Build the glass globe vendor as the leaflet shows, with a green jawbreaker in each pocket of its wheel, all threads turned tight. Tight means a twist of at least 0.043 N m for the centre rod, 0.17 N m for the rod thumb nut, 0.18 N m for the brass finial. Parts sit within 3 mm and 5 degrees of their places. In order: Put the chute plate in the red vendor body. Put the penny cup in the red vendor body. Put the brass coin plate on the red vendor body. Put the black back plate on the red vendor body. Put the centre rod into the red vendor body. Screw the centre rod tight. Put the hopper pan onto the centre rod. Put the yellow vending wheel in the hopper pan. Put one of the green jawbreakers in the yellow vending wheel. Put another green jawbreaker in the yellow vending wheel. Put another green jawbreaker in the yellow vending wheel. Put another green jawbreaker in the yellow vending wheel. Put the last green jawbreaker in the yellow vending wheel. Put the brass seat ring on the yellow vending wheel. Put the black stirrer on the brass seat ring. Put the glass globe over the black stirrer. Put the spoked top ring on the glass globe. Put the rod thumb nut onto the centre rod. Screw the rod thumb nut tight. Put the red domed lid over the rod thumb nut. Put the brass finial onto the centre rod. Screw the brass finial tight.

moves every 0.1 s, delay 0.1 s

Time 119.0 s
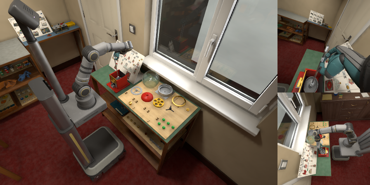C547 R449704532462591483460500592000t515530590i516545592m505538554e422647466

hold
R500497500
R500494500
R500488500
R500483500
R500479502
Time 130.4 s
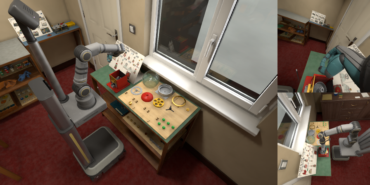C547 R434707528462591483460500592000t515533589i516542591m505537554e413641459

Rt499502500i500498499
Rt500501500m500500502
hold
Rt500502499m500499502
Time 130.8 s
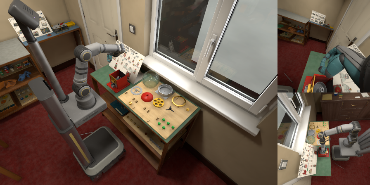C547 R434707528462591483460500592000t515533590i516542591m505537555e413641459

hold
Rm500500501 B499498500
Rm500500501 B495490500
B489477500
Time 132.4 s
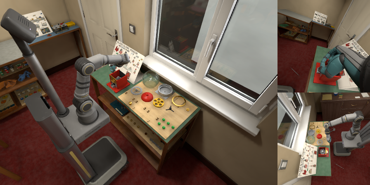C547 R444707495462591483461500592000t515532590i516542591m505536557e423641426

Rt500502500
hold
hold
R494500505500500499500t500501499i500499499m500500501
R484502511501501498500t500497500i500505500m500500502
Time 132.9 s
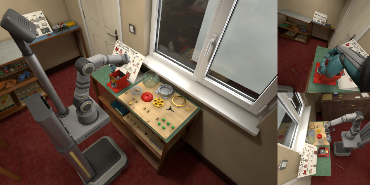C547 R443707495462591483461501592000t515532590i516542591m505536557e423641426

R468506522502502496500t500493500i499510500
R452510530503503494500t500493501i499511501m500500502
R440516535503503493500m500500502
R433523534503504492500i499504500m500500504
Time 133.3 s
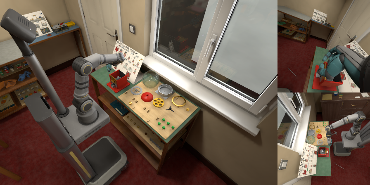C547 R431710503467593486463501593006t515526591i515553592m505536559e419640426

R431530531503504492500
R430536526504504493500t500499500
R430541521504503493500
R431545516504503493500
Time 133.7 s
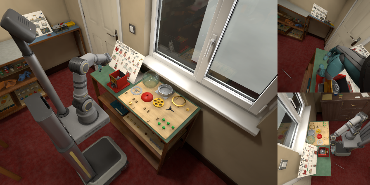C547 R409720513474596490466501594008t515525591i515555592m505536563e415640427

R432549512503503493500
R434552508503503494500
R435555504503503494500
R437557501503503494500
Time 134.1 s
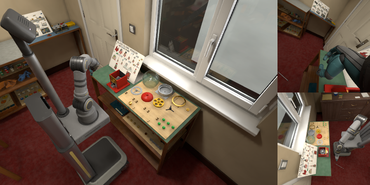C547 R388737517481598493469500595008t515524591i515555592m505536563e414642435

R439560498502503494500
R441561496502502494500
R442561493502502495500
R443561492503502495500
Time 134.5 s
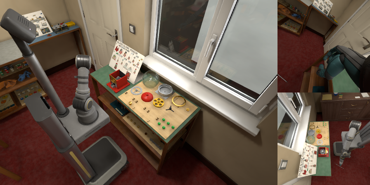C547 R369756516487599495472501596008t515524591i515555592m505536563e416652451

R445562490503503496500
R446564488503503496500
R448566485503502496500
R449567483503502496500e462566535
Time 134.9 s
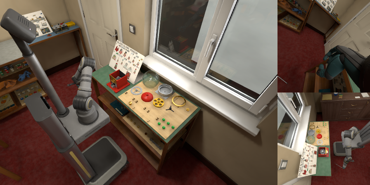C547 R352776513492600498474500597008t515524591i515555592m505536563e411670468

R451568482503502496500e458569527
R454569481502502496500
R457569480502502496500
R460566480502502496500
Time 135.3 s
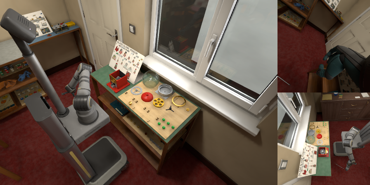C547 R335800508497600500477499597008t515524591i515555592m505536563e397691475

R468554483502501497500
R477540487
R488523492
hold
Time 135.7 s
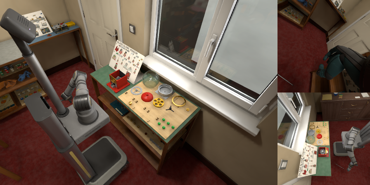C547 R328812504499600501477499597008t515524591i515555592m505536563e387705473

hold
R500501499
hold
hold
hold
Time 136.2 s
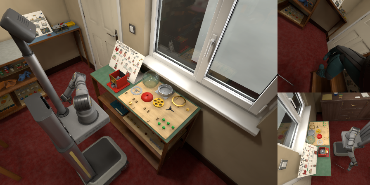C547 R327813503499600502477498597008t515524591i515555592m505536563e386706473

R501501500
R501504500e500506500
R501508500e500510501
R501512500
R501517500e500519500
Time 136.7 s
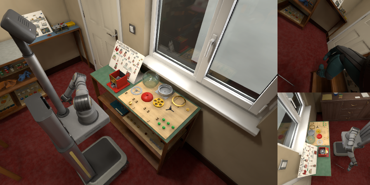C547 R327816503499600502477498597008t515524591i515555592m505536563e386708473

R501520500e499522500
R501525500e500527500
R501528500e500530500
R501528500e499529500
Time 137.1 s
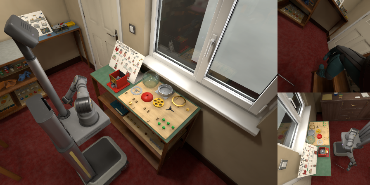C547 R327823504499600502477498597008t515524591i515555592m505536563e386716473

R501528500e499530500
R500528500e499530500
R500530499e498531500
R501530499e499531500
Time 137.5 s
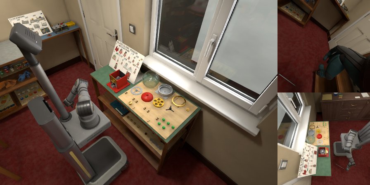C547 R327834503499600502477498597008t515524591i515555592m505536563e386725473

R501531500e499532500
R501530500e500532500
R501528500e500530500
R501526500e500528500
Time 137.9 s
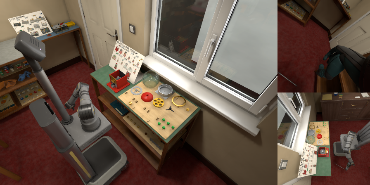C547 R327843503499600502477498597008t515524591i515555592m505536563e386735473

R501523500e499524500
R501525500e499526500
R500527500e499529500
R500530499e500532500
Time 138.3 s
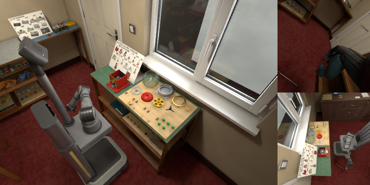C547 R327851504499600502477498597008t515524591i515555592m505536563e386743473

R501529500e500531500
R501526500e500528500
R501523500e499525500
R501524500e499525500
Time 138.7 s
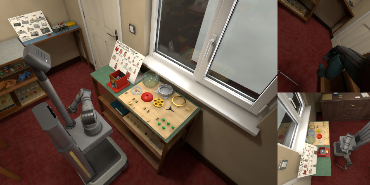C547 R327860504499600502477498597008t515524591i515555592m505536563e386752473

R501526500e499528500
R500526500e499527500
R500527500e499529500
R500527500e500529500
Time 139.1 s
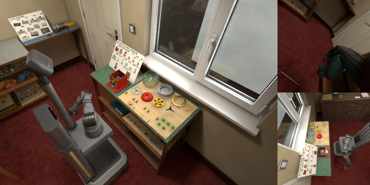C547 R327868504499600502477498597008t515524591i515555592m505536563e386761473

R501527499e500528500
R501526499e500527500
R501526500e499527500
R501527500e500528500
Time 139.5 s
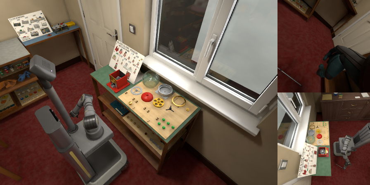C547 R327877503499600502477498597008t515524591i515555592m505536563e386769473

R500526500e499528500
R500527500e500529500
R500526500e500528500
R501525500e500526500
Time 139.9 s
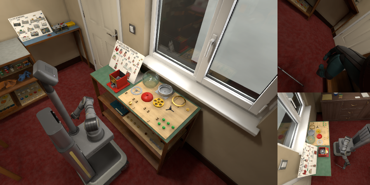C547 R327886503499600502477498597008t515524591i515555592m505536563e386778473

R501524500e499526500
R501523500e499525500
R500522500e499524500
R500524500e499525500
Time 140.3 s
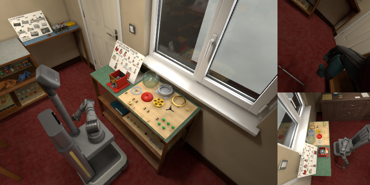C547 R327893504499600502477498597008t515524591i515555592m505536563e386786473

R500526500e500528500
R501526499e500527500
R501524500e499525500
R501525500e499526500
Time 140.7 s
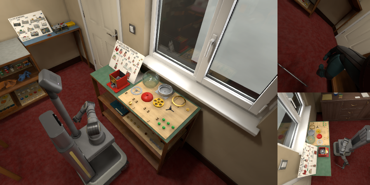C547 R327901503499600502477498597008t515524591i515555592m505536563e386794473

R500526500e500527500
R500525500e500527501
R500522500e502525501
R501517500e501520501
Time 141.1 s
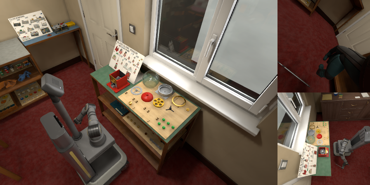C547 R327910503499600502477498597008t515524591i515555592m505536563e386802473

R501513500e502515501
R501508500
hold
hold
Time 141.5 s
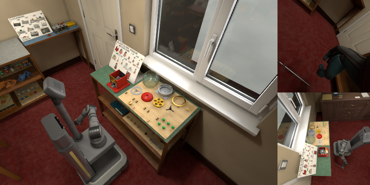C547 R328913503499600502477498597008t515524591i515555592m505536563e386806473

R500501500
hold
hold
hold
hold
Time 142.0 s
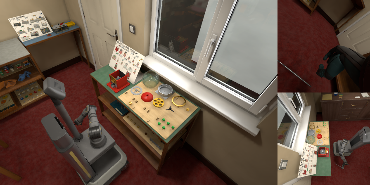C547 R327913503499600502477498597008t515524591i515555592m505536563e386806473

R500503500e500505500
R500510500e499511500
R501517500e499519500
R501525500e498525500
R501531500e498531499
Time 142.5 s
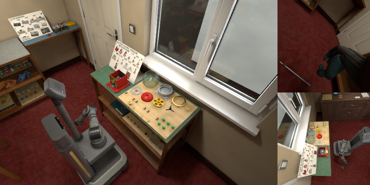C547 R327918504499600502477498597008t515524591i515555592m505536563e386811473

R500530500e498531499
R500525500e498526500
R500525499e499527500
R500526499e500527500
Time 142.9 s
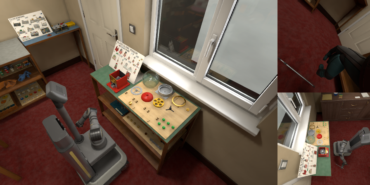C547 R327926504499600502477498597008t515524591i515555592m505536563e386820473

R500528499e500530500
R500527500e500528500
R501527500e500528500
R501525500e499526500
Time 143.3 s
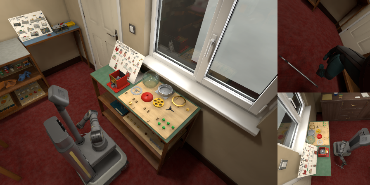C547 R327936503499600502477498597008t515524591i515555592m505536563e386829473

R500525500e500527500
R500524500e499525500
R500526500e499528500
R500527500e499529500
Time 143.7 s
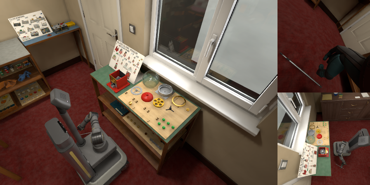C547 R327943503499600502477498597008t515524591i515555592m505536563e386837473

R500528500e500529500
R500526500e500527501
R500522500e501524501
R501515500e501518501
